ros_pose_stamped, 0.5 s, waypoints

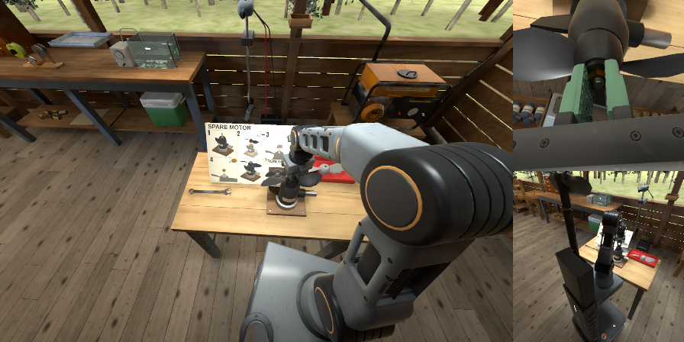R 412 164 227, 1 0 -100, 58 -82 0, 17. Base. Head 17 53. Camera 11 188 752, 57 18 -80, 29 -96 0
pose: {position: {x: 0.4118, y: 0.1635, z: 0.2267}, orientation: {x: -0.953, y: -0.303, z: -0.006, w: 0.000}}
gripper: {position: 0.0165}
base: {forward: 0.0000, left: 0.0000, turn_left: 0.000}
head: {pan: 0.296, tilt: 0.927}

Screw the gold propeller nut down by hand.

pose: {position: {x: 0.4119, y: 0.1636, z: 0.2266}, orientation: {x: -0.953, y: -0.303, z: -0.002, w: 0.000}}
gripper: {position: 0.0265}
head: {pan: 0.294, tilt: 0.926}
